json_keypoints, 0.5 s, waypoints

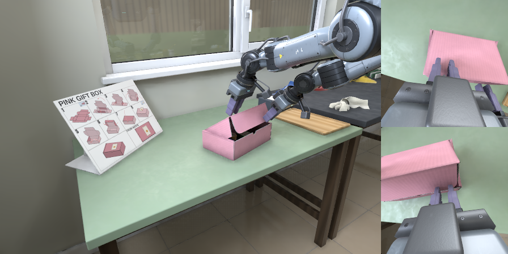R 370 -81 123, 64 0 -77, 1 -100 0, 20. L 435 71 174, 43 1 -90, 1 -100 0, 20. Base. Camera -114 706 446, 73 -57 -37, -63 -77 -6
{"right": {"points": [292.6, -81.3, 215.0, 369.7, -60.9, 123.1, 370.0, -101.0, 123.2]}, "left": {"points": [383.1, 70.4, 282.1, 434.8, 51.0, 173.7, 434.4, 91.2, 173.8]}, "base": [0.0, 0.0, 0.000]}

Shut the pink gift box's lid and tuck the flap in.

{"right": {"points": [300.3, -80.6, 199.7, 377.5, -60.0, 107.9, 377.8, -100.2, 107.9]}, "left": {"points": [369.8, 69.6, 255.6, 421.1, 50.2, 147.0, 420.8, 90.5, 147.1]}}
